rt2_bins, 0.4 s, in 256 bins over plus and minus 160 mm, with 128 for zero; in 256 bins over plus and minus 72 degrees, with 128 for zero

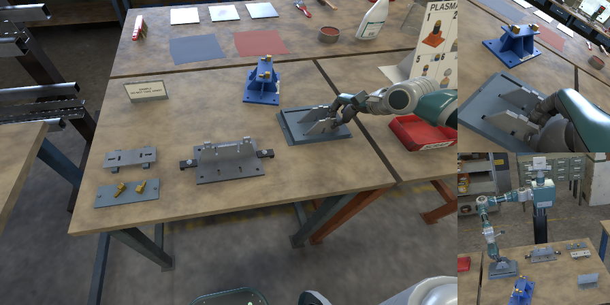R 531 -414 65, 2 17 -98, 100 -1 2, 0, tips 15 39 124, 25 54 125, 7 54 125, -10 42 57, -20 38 54. Base. Head -10 54. Camera 125 -19 555, 58 -10 -81, -17 -99 0

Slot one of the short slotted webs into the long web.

0 127 128 159 128 128 128 255 128 128 128 128 128 128 128 128 128 128 128 128 128 128 128 128 128 128 128 128
